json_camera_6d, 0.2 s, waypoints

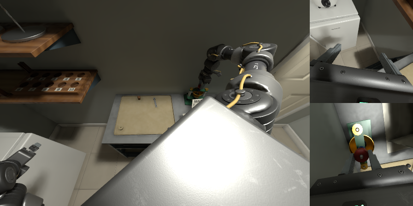R 381 -142 858, 0 59 81, 2 81 -59, 38. L -546 226 422, -61 10 79, 54 -68 50, 110. Base. Head -41 54. Camera 811, 0 -59 -81
{"right": {"position": [0.381, -0.142, 0.858], "rotation": [1.000, -0.013, 0.008, 0.015, 0.806, -0.591], "gripper": 0.038}, "left": {"position": [-0.546, 0.226, 0.422], "rotation": [-0.585, -0.727, -0.359, 0.536, -0.679, 0.502], "gripper": 0.110}, "base": [0.000, 0.000, 0.000], "head": [-0.708, 0.939]}

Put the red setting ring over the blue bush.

{"right": {"position": [0.381, -0.131, 0.872], "rotation": [1.000, -0.014, 0.008, 0.016, 0.807, -0.591], "gripper": 0.028}, "left": {"position": [-0.546, 0.226, 0.422], "rotation": [-0.585, -0.727, -0.359, 0.536, -0.679, 0.502], "gripper": 0.110}, "base": [0.000, 0.000, 0.000], "head": [-0.707, 0.938]}
